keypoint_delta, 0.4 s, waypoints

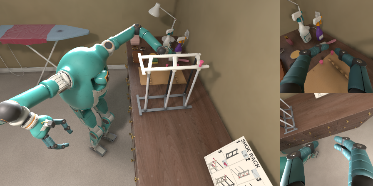R -282 658 356, 58 81 4, -11 13 -98, 42, tips 0 -30 146, 12 29 146, -12 29 146. L 328 843 1357, 54 43 73, 77 10 -63, 31, tips 0 31 146, 12 -2 145, -12 -32 147. Base. Camera 1105, 3 72 69, 100 -4 0

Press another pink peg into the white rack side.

R500500500501500504500501496t500500500i500500500m500500500 L535661540446471560418477528t500501500i500501499m500500500
